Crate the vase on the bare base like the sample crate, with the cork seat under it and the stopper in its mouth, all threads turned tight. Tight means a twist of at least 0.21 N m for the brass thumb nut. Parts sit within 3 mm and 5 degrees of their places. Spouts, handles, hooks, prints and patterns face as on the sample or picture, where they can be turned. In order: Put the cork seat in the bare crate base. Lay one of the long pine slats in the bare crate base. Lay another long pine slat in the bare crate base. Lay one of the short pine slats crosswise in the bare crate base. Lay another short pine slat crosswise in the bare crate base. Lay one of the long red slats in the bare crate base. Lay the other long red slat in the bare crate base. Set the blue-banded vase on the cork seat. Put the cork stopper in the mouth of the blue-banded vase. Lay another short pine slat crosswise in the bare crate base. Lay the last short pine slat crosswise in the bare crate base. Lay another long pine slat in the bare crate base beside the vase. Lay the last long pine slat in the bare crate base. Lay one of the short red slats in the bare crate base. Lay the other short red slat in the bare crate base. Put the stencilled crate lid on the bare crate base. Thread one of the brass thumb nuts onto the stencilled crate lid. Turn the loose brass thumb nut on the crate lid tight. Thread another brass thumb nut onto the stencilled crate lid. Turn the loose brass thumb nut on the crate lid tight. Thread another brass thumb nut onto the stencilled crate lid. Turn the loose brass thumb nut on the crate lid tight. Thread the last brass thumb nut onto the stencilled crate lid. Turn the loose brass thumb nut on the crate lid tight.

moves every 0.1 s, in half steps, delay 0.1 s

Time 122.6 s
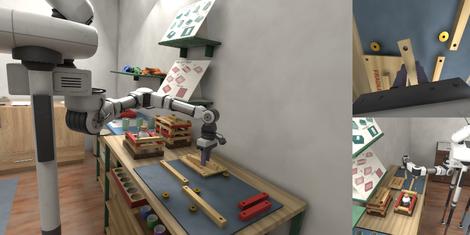C512 R543599464502600500437501422023e460532503

R428460580501474502500
R428460580501472502500
R426460581500472500500
R426460581498474501500
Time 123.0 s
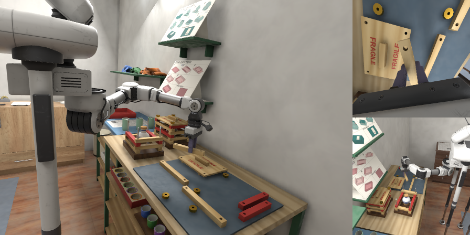C512 R528590481501600500453501412023e441526508

R428462580501474502500
R428462580501472502500
R428462580500472500500
R426460581500474500500
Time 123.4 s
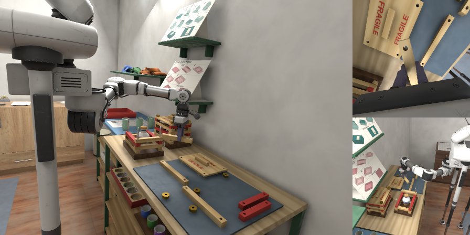C512 R511581500501600500474500403023e418521508

R426460581501474502500
R426464581501472502500e435492487
R426468581500472500500
R425474582500472500500
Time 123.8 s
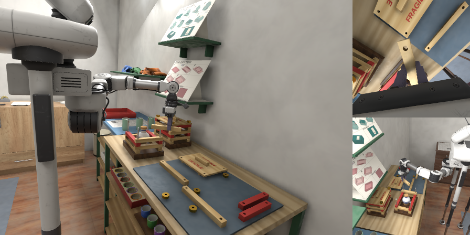C512 R497574514501600500491500400023e406519506

R424480584500472500500
R424486584501472502500
R424492584501472502500
R424492584501472502500
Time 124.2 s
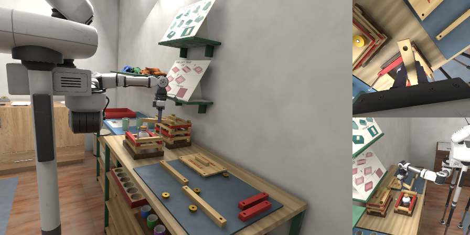C512 R479569534501600500513500401023e393519502

R422492585500472500500
R422492585500472500500
R424496584500472500500
R426502581501472502500
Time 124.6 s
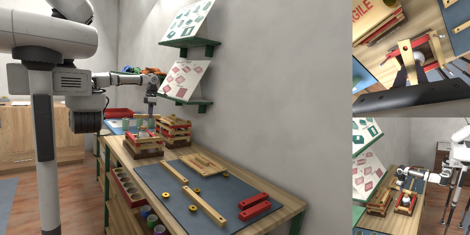C512 R463568552501600500533500406023e388520500

R432512574501474502500
R455522551501482502500
R476528526
R495520509502498499500
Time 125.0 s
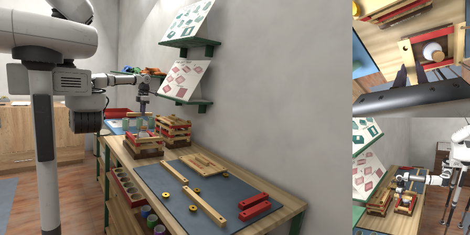C512 R452570564500600500547500412023e387522501

hold
R500500500
hold
hold
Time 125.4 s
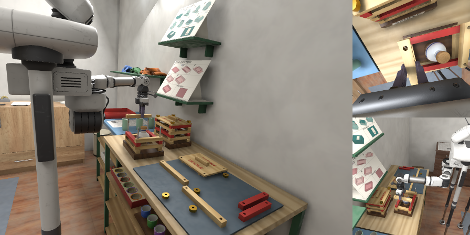C512 R451573565501600500548500412023e387523501

R499502498
R499506498
R499510498
R500512500
R500510500
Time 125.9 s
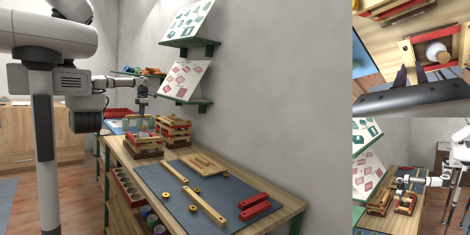C512 R451574565501600500548500412023e386523501

hold
hold
hold
R500512500
R500530500
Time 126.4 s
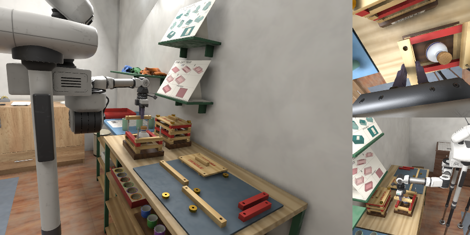C512 R451575565500600500548500412023e386524501

R500554500
R501572502
R500578500
R500568500
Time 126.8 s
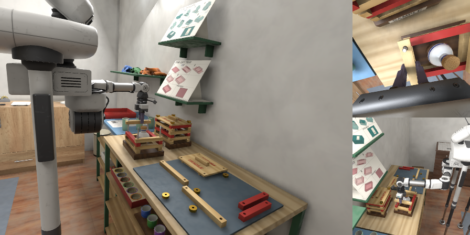C512 R451585565500600500548500412023e385529501

R500546500
R500526500500500500511
R500512500
hold
